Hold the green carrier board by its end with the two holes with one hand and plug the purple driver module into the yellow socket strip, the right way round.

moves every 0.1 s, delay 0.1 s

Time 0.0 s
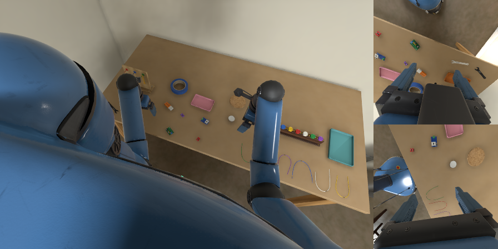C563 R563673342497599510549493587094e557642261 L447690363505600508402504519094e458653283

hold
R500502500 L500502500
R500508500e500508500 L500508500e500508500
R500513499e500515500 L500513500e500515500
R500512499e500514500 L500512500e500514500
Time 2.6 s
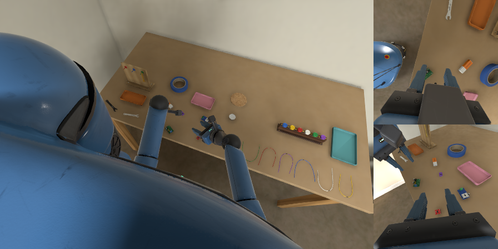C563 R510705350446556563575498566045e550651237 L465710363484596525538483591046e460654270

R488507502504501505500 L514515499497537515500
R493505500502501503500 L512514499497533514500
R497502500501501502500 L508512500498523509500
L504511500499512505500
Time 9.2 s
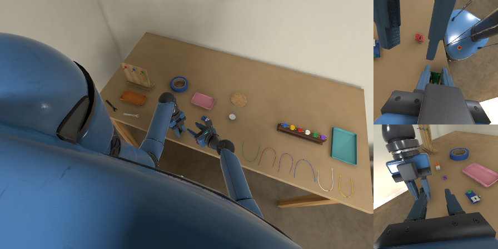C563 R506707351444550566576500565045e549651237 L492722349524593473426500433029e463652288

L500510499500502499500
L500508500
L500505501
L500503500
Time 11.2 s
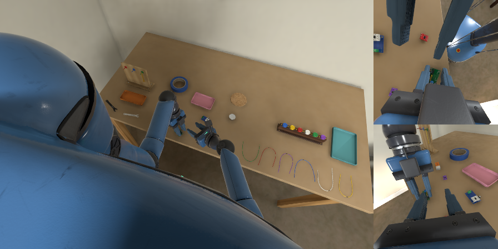C563 R506707351444550566576500565045e549651238 L492719352524593474447490416030e463652290

R494503501 L501499517490457513500
R488506501 L501499518490457513500
R481508500 L500500518491457513500
R476510500 L500499517491456513500
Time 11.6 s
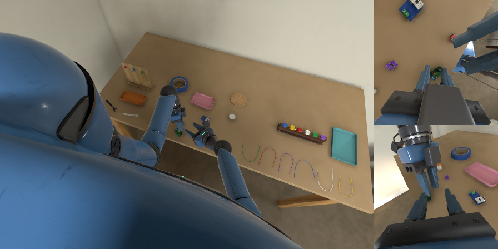C563 R501709351444550566576500565045e548651239 L492719360522594475513472405030e464650297

R472513500 L501499517491456512500
R472514500 L501499517492456512500
R481513500 L501499518492455512500
R492511500 L501499517491455512500
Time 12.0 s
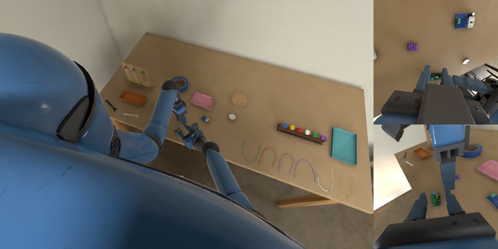C563 R491715351444550566576500565045e544649245 L493719368521595478574469440030e466648304

R498509500 L501499517492456512500
R499506500 L501499517492456512500
L501499517492455511500
L501499517493456511500
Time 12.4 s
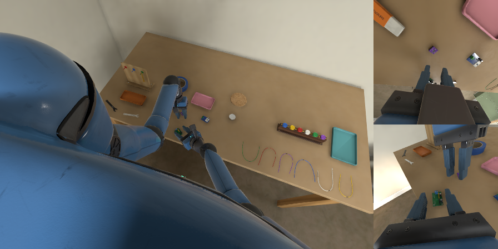C563 R490718351444550566576500565045e543648247 L493719375519596479598482506030e467645311

L500499516494458510500
L500499514494462509500
L500499510496471506500
L501499507498481504500
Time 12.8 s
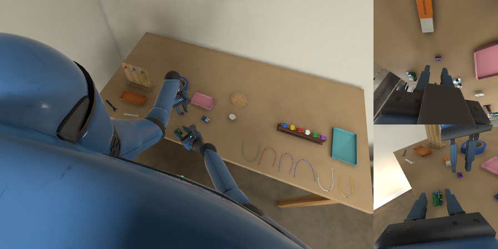C563 R490718351444550566576500565045e543648247 L493719381518596481581497558030e468642317

L500500504498489503500
L500499503499494502500
L500499501500497500500
L500500500
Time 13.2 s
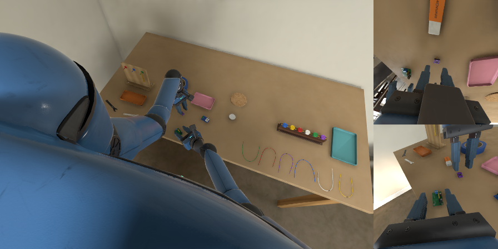C563 R490718351444550566576500565045e543648247 L493719383518597481574500568030e469641318

L500500500500500500500
hold
hold
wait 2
R501507499500500500492 L500507499500500500492
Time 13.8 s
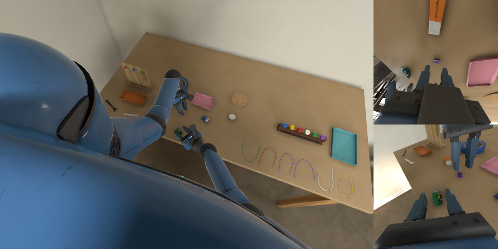C563 R490718351444550566576500565045e543648247 L493719383518597481574500568030e469641318

R502513498 L500513499
R501513499 L500512500
R500510500 L500509500
R500507500 L500506500
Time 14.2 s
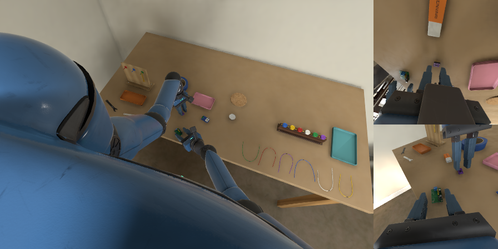C563 R490723351444550566576500565037e542646251 L493723383517597481574500568022e469640320

R500503500 L501503500
R500502500 L500502500
L500501500
hold
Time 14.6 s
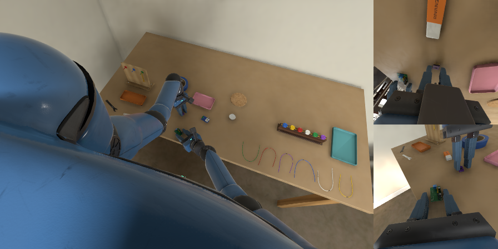C563 R490725351444550566576500565037e541646252 L494725383518597481574500568022e469639321

hold
hold
L500501499
hold
hold
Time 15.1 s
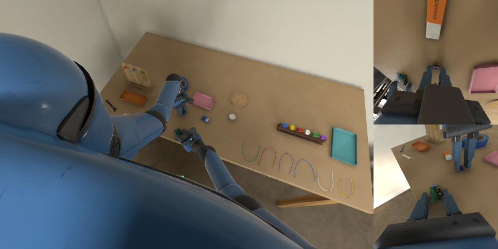C563 R490725351444550566576500565037e541646252 L494725383518597481574500568022e469639321

hold
R500500500500500500462 L500499500500500500478
hold
hold
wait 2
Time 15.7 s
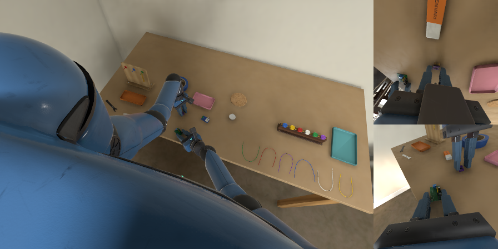C563 R490725351444550566576500565029e541646252 L494725383518597481574500568015e469639321

hold
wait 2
L500491500
L500483499
L500480497500505501500
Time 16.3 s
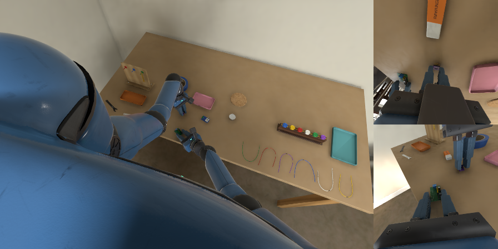C563 R490725351444550566576500565029e541646252 L494723383518597481574500568015e469640319

L500482493500513503500
L499489488498524505500
L499495484497533506500
L500498481495537506500
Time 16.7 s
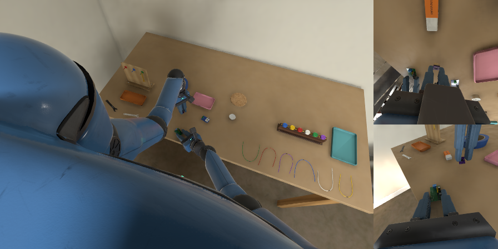C563 R490725351444550566576500565029e541646253 L493716379507597477589505545015e472641317

L499498480493538506500
L499498481491538505500
L499498481489538504500
L499498481486537503500
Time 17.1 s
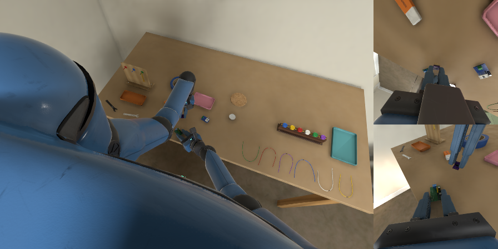C563 R490725351444550566576500565029e541646252 L493716370483593469598514488015e477641316

L499498481485535503500
L499498482484533502500
L499498484484529502500
L499499489488521501500
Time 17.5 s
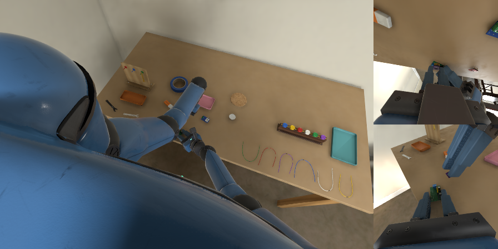C563 R490725351444550566576500565029e541646252 L493715362461584463577508437015e483639316

L499500493492513501500
L500502496495506500500
L500504498498502500500
hold
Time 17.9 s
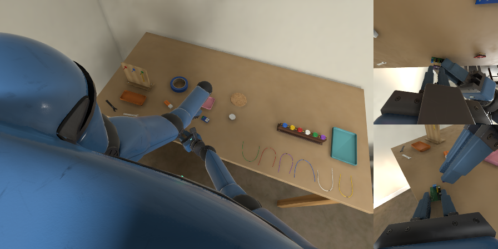C563 R490725351444550566576500565029e541646252 L493716359454580461565501424015e485638318

L500501500
hold
hold
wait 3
L496501496
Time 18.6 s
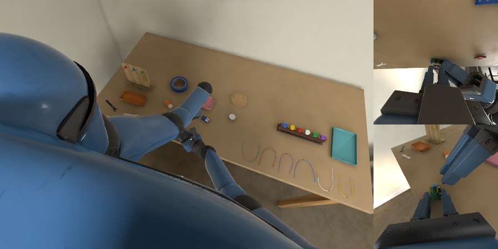C563 R490725351444550566576500565029e541646252 L492716359453580461565501424015e485637318

L491501492
L486502489501500500500
L484502487
L488504490
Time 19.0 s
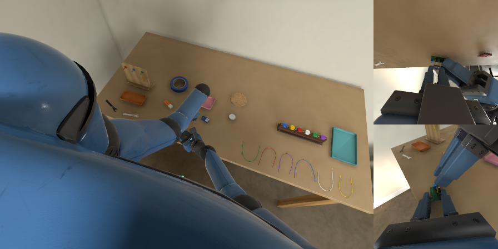C563 R490725351444550566576500565029e541646252 L488717356454580462565502424015e480643310

L494506495
R500500500 L498506499
L500504500
L500502500
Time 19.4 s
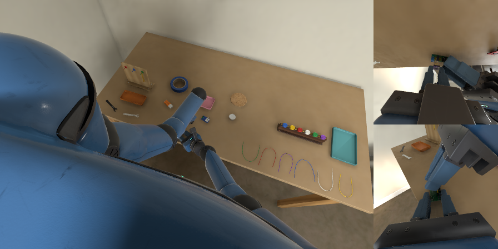C563 R490725351444550566576500565029e541646252 L486719354453580462565502424015e479643310

L500501499
hold
L500500500
hold
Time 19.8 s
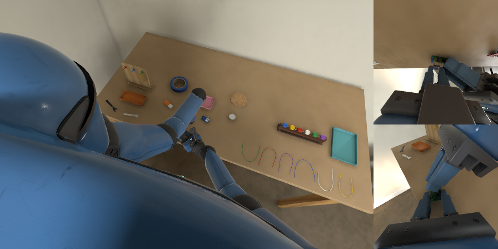C563 R490725351444550566576500565029e541646252 L486720354453580462565502424015e479643310

hold
L500500500
L500501500
hold
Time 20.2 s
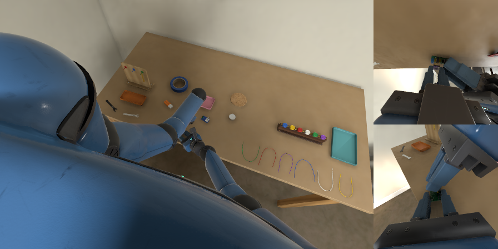C563 R490725351444550566576500565029e541646252 L485720354453580462565502424015e479643310

L500501500
L500502500
hold
L501502500
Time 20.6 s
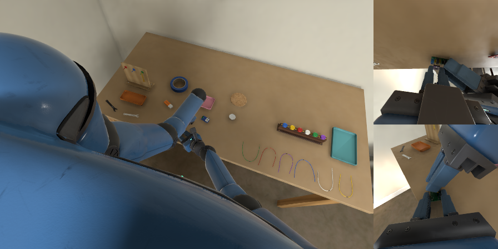C563 R490725351444550566576500565029e541646252 L485721354453580462565502424015e479643311

L501503500
L500504501
L500505501
L501506501
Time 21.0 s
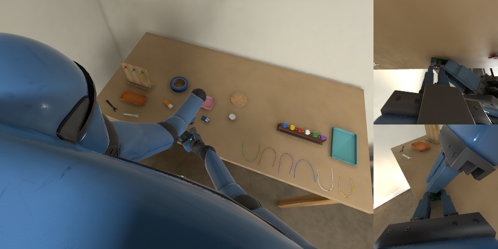C563 R490725351444550566576500565029e541645253 L486722354453579461565502424015e480642312

L501506501501500499500
L501507501
L500507501
L501506501
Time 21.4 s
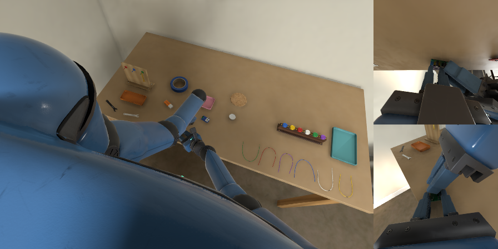C563 R490725351444550566576500565029e541645253 L486722354453579461565501424015e480642313

L501507501
hold
hold
L500504500
L500502500
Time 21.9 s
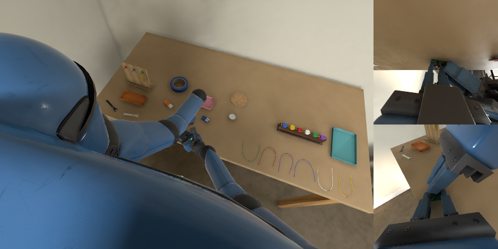C562 R490725351444550566576500564029e541646253 L486722354453579461565502424015e480642313

L500500500
L500498500
hold
hold
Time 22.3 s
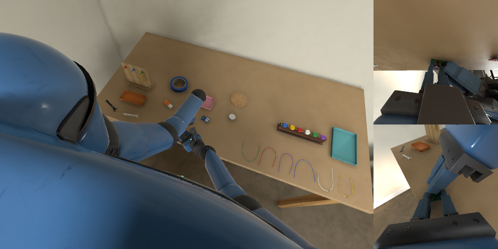C563 R490725351444550566576500565029e541646252 L485722354454580462565502424015e479643311

L500500500
L500501500500500500510
L500501501500500500504
hold
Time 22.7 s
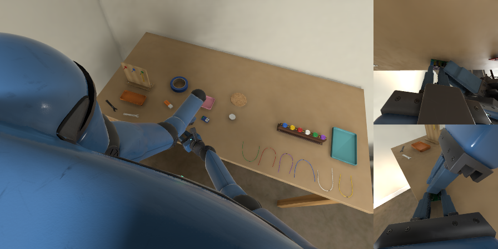C563 R490725351444550566576500565029e541646252 L485722354454580462565501424015e480642311

hold
hold
hold
hold
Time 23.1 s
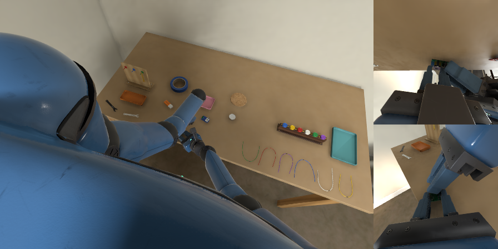C563 R490725351444550566576500565029e541646252 L485722354454580462565502424018e480642312

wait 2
R500500500500500500511 L500497500
L500494500
L500492500
L499490501
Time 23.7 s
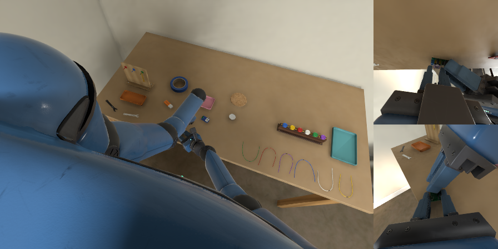C563 R490725351444550566576500565036e541646252 L486720354454580462565502424019e479643310

L497489507
R500499500 L495488513
R501498499 L493488518
R502497497 L493488518
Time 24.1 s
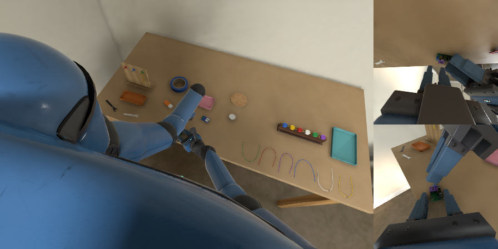C563 R490725351444550566576500565040e542646252 L483715359454580462565502424019e479642313

R503495496 L494491514
R504493495 L496494509
R506491492 L498497504
R508489490
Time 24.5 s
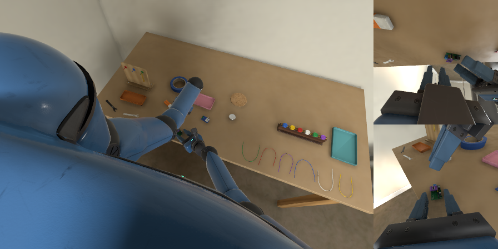C563 R492722348444550566576500565040e544649245 L482712364454580462565501424019e479640316

R511485487
R513481485
R513482485
R511484487
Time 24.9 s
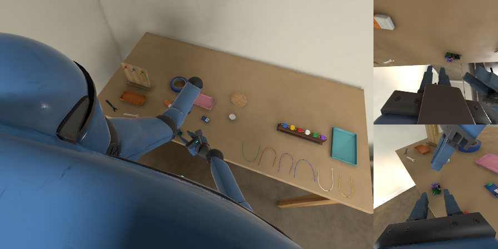C563 R498715342444550566576500565040e548652233 L482712364454580462565502424019e479640317

R507489491
R504493494
hold
hold
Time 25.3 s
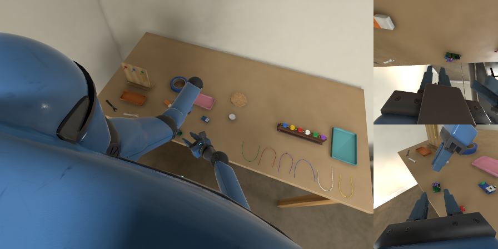C563 R500711339444550566576500565040e549653228 L482712364454580462565502424019e479640317

hold
R500499500
hold
hold
hold
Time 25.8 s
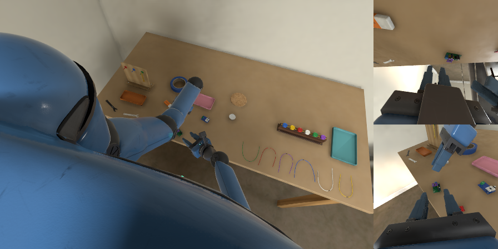C563 R500711339444550566576500565040e549653228 L482712364454580462565502424019e479640316

hold
hold
hold
hold
